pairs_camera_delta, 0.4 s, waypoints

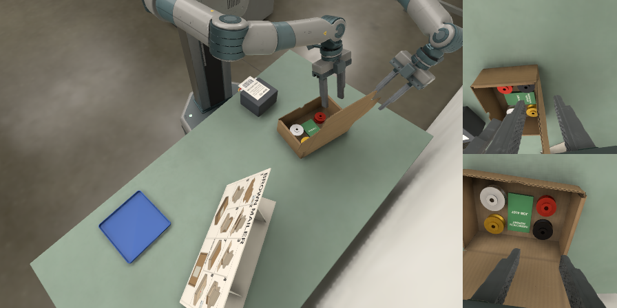R 372 -201 1032, 26 72 65, 85 -49 19, 62. L 516 -188 995, -41 57 72, 53 79 -32, 44. Base. Camera 1000, -5 -47 -88

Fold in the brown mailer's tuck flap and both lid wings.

R: position x=+23 y=-8 z=-163 rotation rx=+2.8 ry=+1.8 rz=-1.7 | L: position x=+0 y=+0 z=+0 rotation rx=-0.1 ry=+0.0 rz=+0.0 | base forward=+0 left=+0 turn_left=+0.0
